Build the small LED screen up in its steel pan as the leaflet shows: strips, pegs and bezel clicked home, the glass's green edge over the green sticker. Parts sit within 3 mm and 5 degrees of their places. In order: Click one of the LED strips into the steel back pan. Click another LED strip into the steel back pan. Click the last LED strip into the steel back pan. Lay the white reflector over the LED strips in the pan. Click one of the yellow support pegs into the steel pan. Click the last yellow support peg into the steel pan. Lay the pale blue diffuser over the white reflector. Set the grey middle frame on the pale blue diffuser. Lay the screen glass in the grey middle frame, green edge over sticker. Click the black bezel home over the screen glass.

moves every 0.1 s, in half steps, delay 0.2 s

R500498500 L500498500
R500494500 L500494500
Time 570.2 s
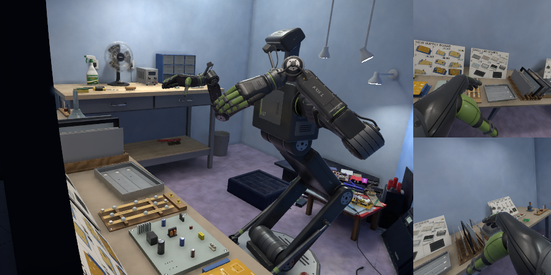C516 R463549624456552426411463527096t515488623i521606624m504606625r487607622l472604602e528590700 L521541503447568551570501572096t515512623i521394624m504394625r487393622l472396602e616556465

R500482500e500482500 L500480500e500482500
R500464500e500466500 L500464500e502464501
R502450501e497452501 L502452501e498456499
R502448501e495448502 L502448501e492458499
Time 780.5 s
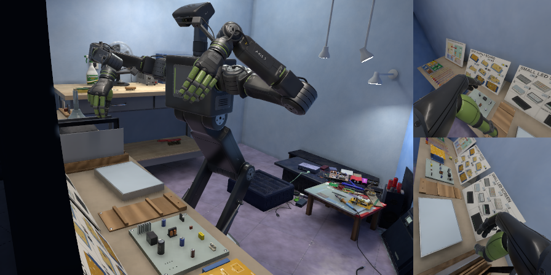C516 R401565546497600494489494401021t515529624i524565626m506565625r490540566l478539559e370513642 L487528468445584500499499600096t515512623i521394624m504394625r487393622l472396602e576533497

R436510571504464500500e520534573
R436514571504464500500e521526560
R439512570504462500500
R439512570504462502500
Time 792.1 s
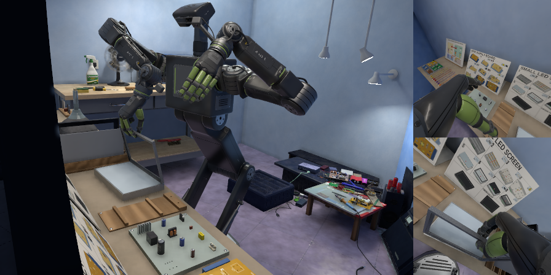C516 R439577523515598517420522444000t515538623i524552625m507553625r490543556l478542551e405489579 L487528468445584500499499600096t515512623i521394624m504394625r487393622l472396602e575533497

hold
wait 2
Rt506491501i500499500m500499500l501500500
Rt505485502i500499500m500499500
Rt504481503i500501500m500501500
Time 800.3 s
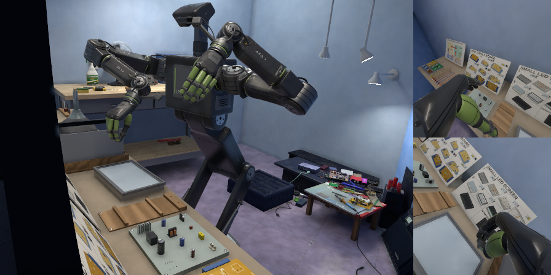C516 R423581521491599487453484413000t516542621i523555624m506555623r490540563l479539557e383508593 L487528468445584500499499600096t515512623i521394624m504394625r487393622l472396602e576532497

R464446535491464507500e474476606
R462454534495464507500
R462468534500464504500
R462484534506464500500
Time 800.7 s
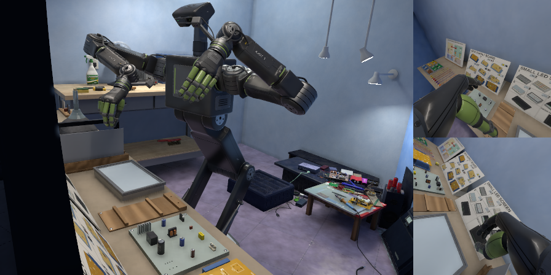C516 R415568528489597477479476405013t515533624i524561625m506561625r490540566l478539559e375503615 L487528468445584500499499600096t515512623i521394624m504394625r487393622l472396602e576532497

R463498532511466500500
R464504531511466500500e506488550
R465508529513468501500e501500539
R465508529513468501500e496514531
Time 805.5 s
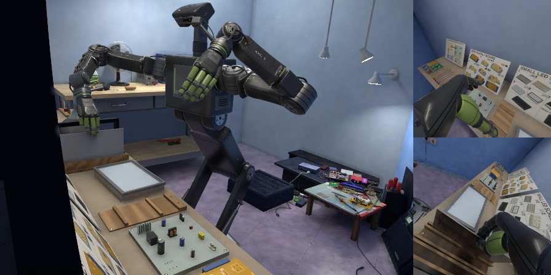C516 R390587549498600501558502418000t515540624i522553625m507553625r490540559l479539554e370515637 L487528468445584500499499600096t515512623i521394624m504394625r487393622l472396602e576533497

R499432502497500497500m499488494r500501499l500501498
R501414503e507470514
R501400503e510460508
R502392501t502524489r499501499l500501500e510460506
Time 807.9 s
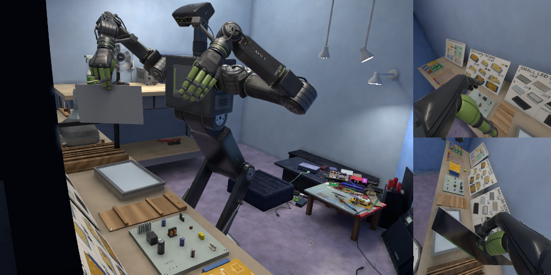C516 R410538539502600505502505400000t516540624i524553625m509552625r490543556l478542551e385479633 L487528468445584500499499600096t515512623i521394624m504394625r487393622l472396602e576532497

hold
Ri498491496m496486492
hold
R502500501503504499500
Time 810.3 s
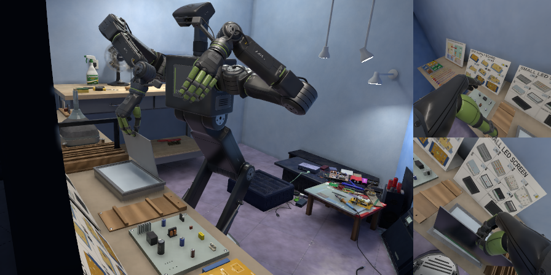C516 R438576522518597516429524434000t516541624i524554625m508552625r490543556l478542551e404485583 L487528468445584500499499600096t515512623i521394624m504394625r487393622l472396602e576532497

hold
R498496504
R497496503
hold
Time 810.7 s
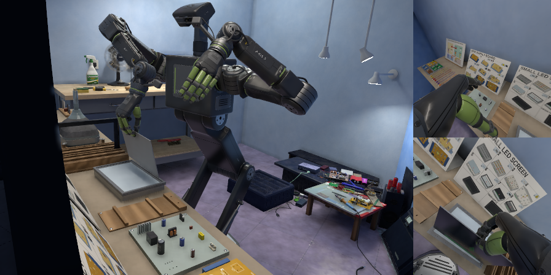C516 R438576521518597516429524434000t516540624i525554625m508552625r490543556l478542551e404485583 L487528468445584500499499600096t515512623i521394624m504394625r487393622l472396602e576532497

hold
hold
R500514504503498493500e480528496
R498530506505496487500e460552497
R494530504505498489500e465552496
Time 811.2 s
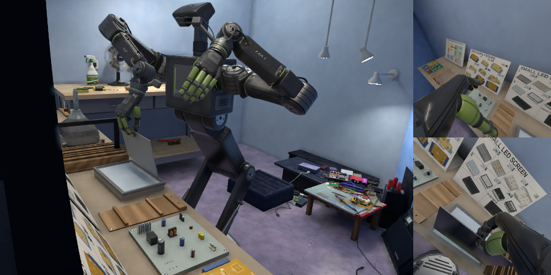C516 R438576521518597516429524434000t516540624i525554625m508552625r490543556l478542551e404485583 L487528468445584500499499600096t515512623i521394624m504394625r487393622l472396602e576532497

R495520502502498494500e477538497
R499512502e487528495
R501508503501500498500e489522495
hold
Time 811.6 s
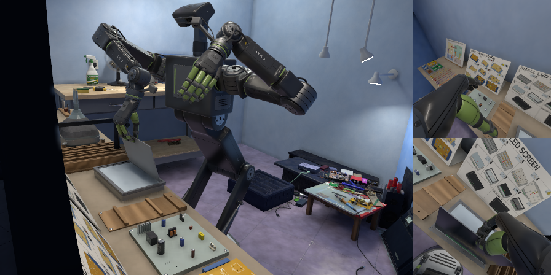C516 R437581522524595519432531434000t516540624i525554625m508552625r490543556l478542551e397495583 L487528468445584500499499600096t515512623i521394624m504394625r487393622l472396602e576533497

hold
hold
R501498503
R501494503
hold
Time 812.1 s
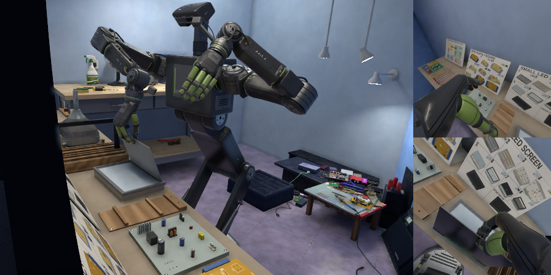C516 R437583522525595520432532434000t516540624i524554625m508552625r490543556l478542551e396497582 L487528468445584500499499600096t515512623i521394624m504394625r487393622l472396602e576532497

R502496501
R501500503
R501502503
hold
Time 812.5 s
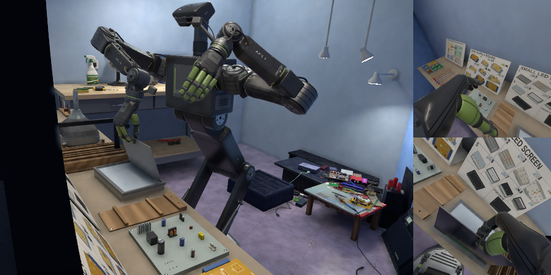C516 R437582521525595520432532434000t516540624i524554625m508552625r490543556l478542551e396497582 L487528468445584500499499600096t515512623i521394624m504394625r487393622l472396602e576532497

hold
Rm497487493
hold
R501500503t503504498i500499500m501500500l501500500
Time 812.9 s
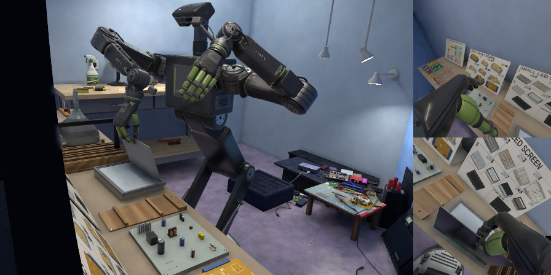C516 R437583522525595520432532434000t516540624i524554625m508552625r490543556l478542551e396497582 L487528468445584500499499600096t515512623i521394624m504394625r487393622l472396602e576532497

Rt509487501i500499500
Rt508478503i500499500
Rt507473503
Rt506473501
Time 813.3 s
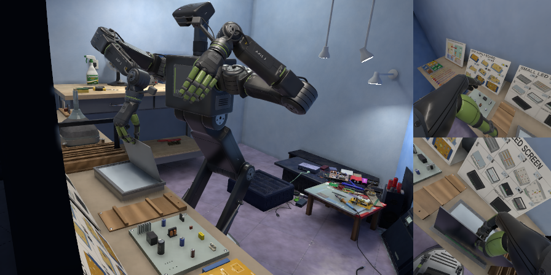C516 R437583521525595520432532434001t518537624i525554626m508553625r490543556l478542551e396498582 L487528468445584500499499600096t515512623i521394624m504394625r487393622l472396602e576532497

Rt507473498
Rt507474495
Rt508475492
Rt509477490
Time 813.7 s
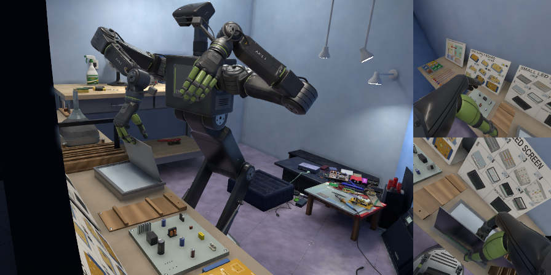C516 R437583521525595520432532434039t529499626i525553626m508552625r490543556l478542551e396498582 L487528468445584500499499600096t515512623i521394624m504394625r487393622l472396602e576532497

Rt509484492
Rt509491494
Rt511494494
Rt511493493
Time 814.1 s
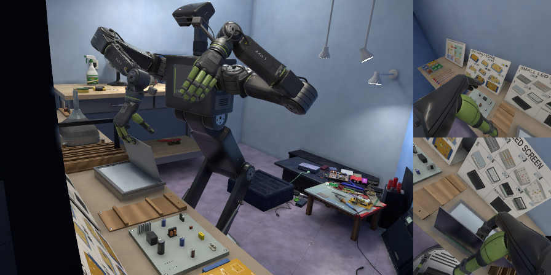C516 R437583521525595520432532434059t541479618i525553626m508552625r490543556l478542551e396498582 L487528468445584500499499600096t515512623i521394624m504394625r487393622l472396602e576532497

R497500501500502500500t511496494
R488506493504508500500t511499495
R476512484506514500500t510500496
R470518477504512502500t510501496
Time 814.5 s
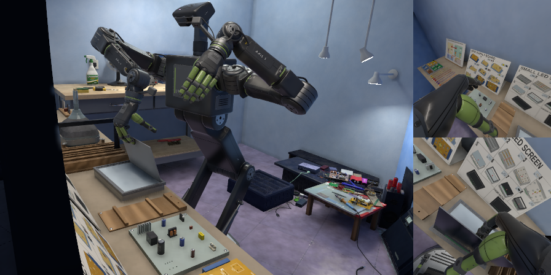C516 R437583521525595520431532435065t555473611i525553626m508552625r490543556l478542551e396498582 L487528468445584500499499600096t515512623i521394624m504394625r487393622l472396602e576532497

R469520476t510500495
R470526479499500502500t510498493e492534493
R471528482497500503500t510498492e487544495
R474534483497500503500t510498492
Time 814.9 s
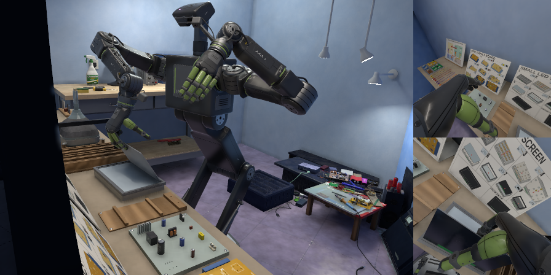C516 R431588516526594521427533440060t568478607i525553626m508553625r490543556l478542551e396502579 L487528468445584500499499600096t515512623i521394624m504394625r487393622l472396602e576532497

R474536483t509500493
R478540485497500503500t507500495
R481542488t508500493e500538489
R485544490497500503500t508500493e497548492
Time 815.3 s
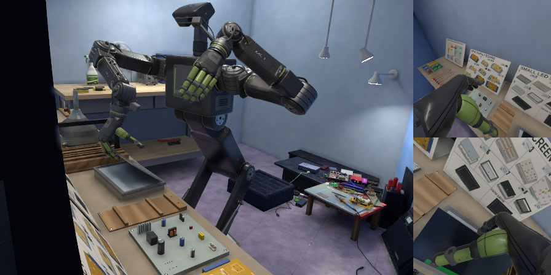C516 R425596511524595520427531440060t581478599i525553626m508553625r490543556l478542551e394510578 L487528468445584500499499600096t515512623i521394624m504394625r487393622l472396602e576532497

R486546492t508499491e499548491
R487544495t508499491
R491540496497500501500t507499491i500499499
R494532498t506500493
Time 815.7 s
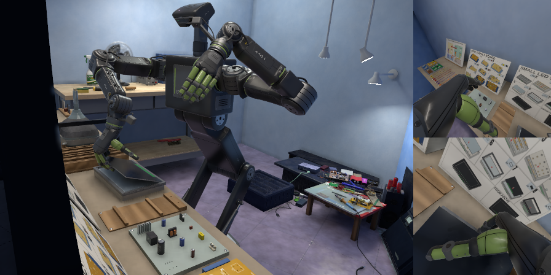C516 R421606508523596519426530439057t591482591i525554626m508552625r490543556l478542551e394519576 L487528468445584500499499600096t515512623i521394624m504394625r487393622l472396602e576533497

R498524499497500503500t507500491e502528496
R498512499492500510500t506501492e497526501
R496502498488500514500t507500489e501512498
R496498500486500518500t506500490i500501501e501508498
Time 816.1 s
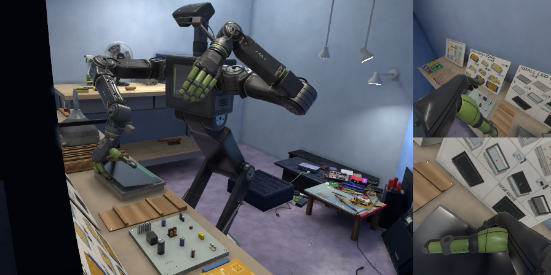C516 R420613507521596517426527439051t600487583i525553625m508552625r490543556l478542551e394525575 L487528468445584500499499600096t515512623i521394624m504394625r487393622l472396602e576533497

R496498500486500518500t506502492e499518502
R494498498488500514500t506503491
R490498494489500511500t506502489
R486500492494500509500t505499487
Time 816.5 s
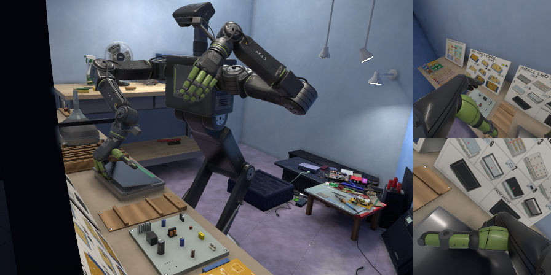C516 R419613506509599507423511437044t609492573i524551625m508551624r490543556l478542551e394528576 L488528468445584500499499600096t515512623i521394624m504394625r487393622l472396602e576533497

R483500493498500504500i501506502m500501500
R490502498t501497495i501504501
R497502501m500501501
R508500507
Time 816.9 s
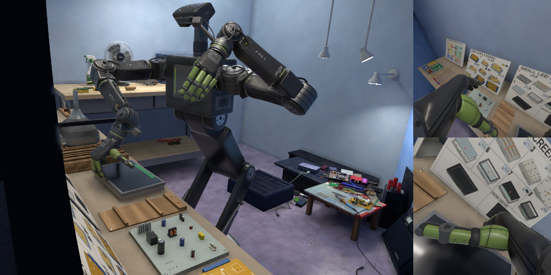C516 R416613504504600504423506436044t614493560i524553625m508551624r490543556l479542551e394529576 L487528468445584500499499600096t515512623i521394624m504394625r487393622l472396602e576533497

R513496512t500499499
R514498514
R516498515
R514492512
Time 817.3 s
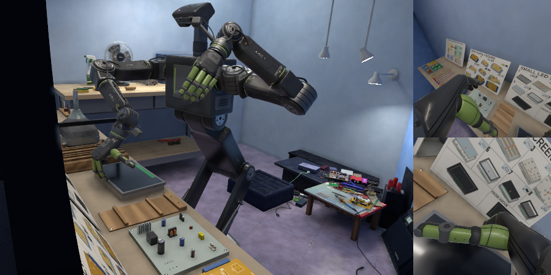C516 R417613505504600504423505437047t615493560i525554625m509555626r490543556l478542551e394529576 L487528468445584500499499600096t515512623i521394624m504394625r487393622l472396602e576533497

R513484510i499498499m499493497
R510486508i500499500m498492497
hold
Rt500499500
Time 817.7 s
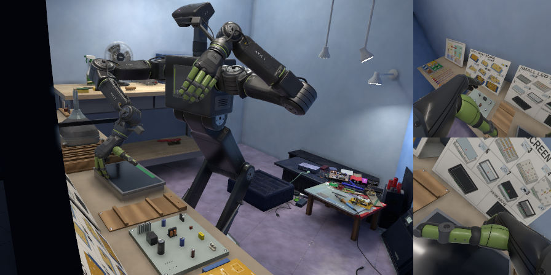C516 R419611507504600504423506436047t615492559i524554625m509554626r490543556l478542551e393528576 L487528468445584500499499600096t515512623i521394624m504394625r487393622l472396602e576533497

hold
hold
R499498502
R501482503t480490528i499514500m499516500r500497510l500497509
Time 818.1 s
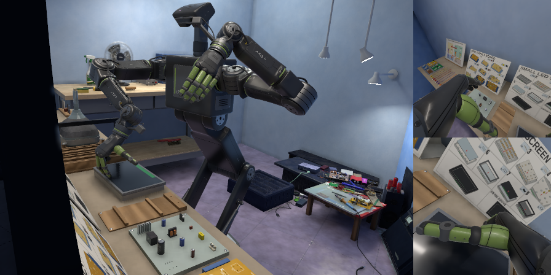C516 R419611507504600504423506436042t615495562i525554626m507552625r490543556l478542551e393528576 L487528468445584500499499600096t515512623i521394624m504394625r487393622l472396602e576533497

R504452506499498502500t451491551
R511438520496488505500t422501556l500498507e491456511
R524442538494476510500t420514535e485450520
R534454550492470514500e488458519
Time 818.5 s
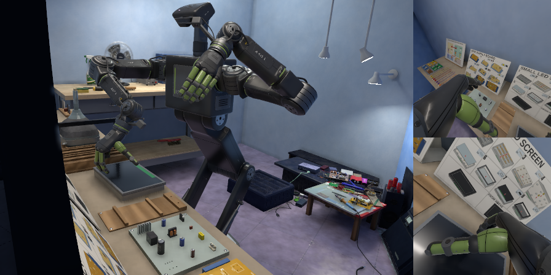C516 R420604507503600503424505435066t582485601i524566626m507566625r490540565l478539559e393525577 L487528468445584500499499600096t515512623i521394624m504394625r487393622l472396602e576533497

R536464554491468516500t476514502e488466519
R528472542493474512500t494512500e492474514
R513486521t499512500e498488506
R504498506500496500500t500512500e500498500
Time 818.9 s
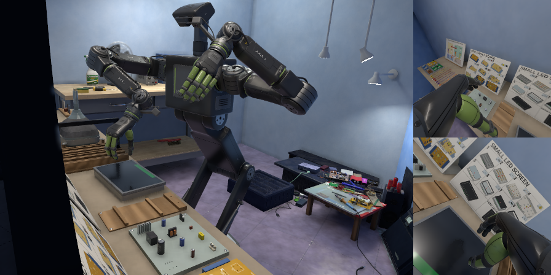C516 R426595517493600497440493420050t515502625i524568626m506568625r490540566l478539560e390516581 L487528468445584500499499600096t515512623i521394624m504394625r487393622l472396602e576532497

Rt500512500
R499498502t500513500
Rt500504499i500498499m500498499
R498496504t500502500i500500499m499500500
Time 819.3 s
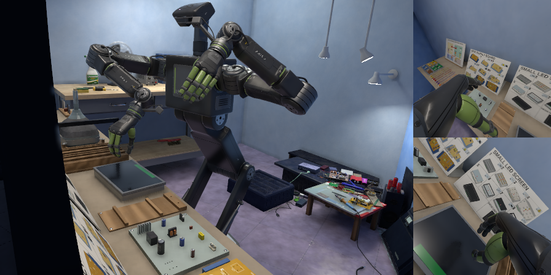C516 R427595518492600496443492418036t515517625i524568626m506568625r490540566l478539560e389514582 L487528468445584500499499600096t515512623i521394624m504394625r487393622l472396602e576532497

R494470509499498502500t500505499i500498499m500498499
R487434516499492502500t501514497i499495499m500495498r500500498l501500498
R472420532497482503500t502522495i499491498m500491497r500500497l501500497e469440565
R457426547495470507500t500498501i500502501m500502501r500500501l501500500
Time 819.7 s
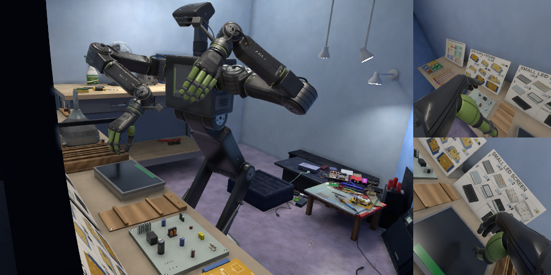C516 R427590519491600496444491417027t515524624i524566625m506566625r490540566l478539560e389513583 L487528468445584500499499600096t515512623i521394624m504394625r487393622l472396602e576532497

R449434557496464509500t499492502i501506501m500506502l500500502
R448436559496464509500t499489503i501507502r500500502l500500502
R449440557497464507500
R450444555498464506500e478478634
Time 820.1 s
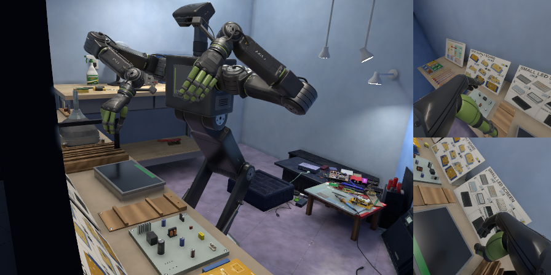C516 R417575529488599490464486408024t515528624i524566625m506566625r490540566l479539560e380502602 L487528468445584500499499600096t515512623i521394624m504394625r487393622l472396602e576532497

R448458554503464503500e490484625
R448476554509464504500
R448492552513464501500e497516592
R450502549515466500500e493536575
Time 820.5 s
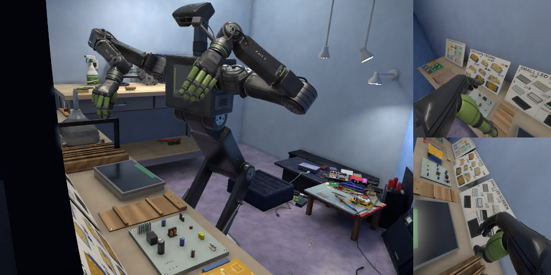C516 R406565540487598487491486401027t515526624i524568626m506568625r490540566l479539560e375497629 L487528468445584500499499600096t515512623i521394624m504394625r487393622l472396602e576532497

R451508547518468499500e492544562
R453510548518466499500e496538546
R453510548518466499500
R453510548518466499500
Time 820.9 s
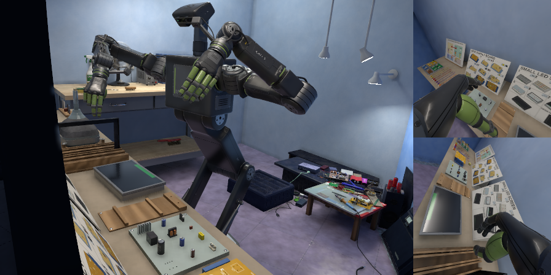C516 R396565549489599494512495401027t515526624i524568626m506568625r490540566l479539560e373504647 L487528468445584500499499600096t515512623i521394624m504394625r487393622l472396602e576532497

R455512547518466499500
R457510547518466499500
R457510547518466499500
R455510547518466499500
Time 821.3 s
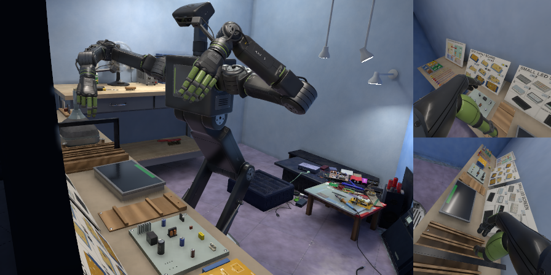C516 R384569561491599506539509408027t515526624i524568626m506568625r490540566l479539560e373510653 L487528468445584500499499600096t515512623i521394624m504394625r487393622l472396602e576532497

R469506533513476499500
R488502514
hold
hold
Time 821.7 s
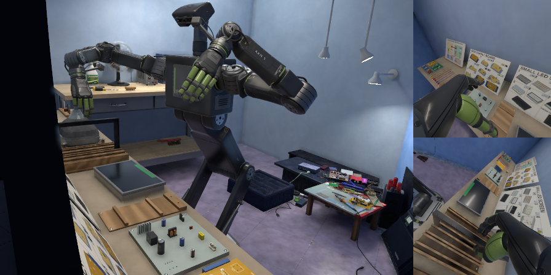C516 R376570569490598514556517419027t515526624i524568626m506568625r490540566l479539560e372512654 L487528468445584500499499600096t515512623i521394624m504394625r487393622l472396602e576532497

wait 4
R502498501
hold
hold
R502522501e500498496
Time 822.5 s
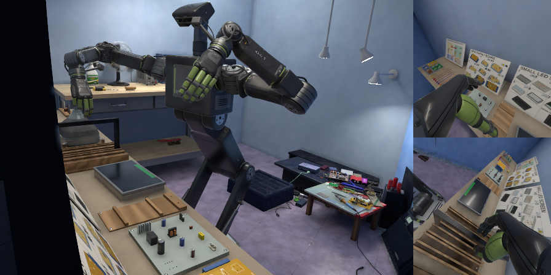C516 R376571569489598515556518419027t515526624i524568626m506568625r490540566l479539560e372512653 L487528468445584500499499600096t515512623i521394624m504394625r487393622l472396602e576532497

R503542499
R503544499
R502534501
R501526503
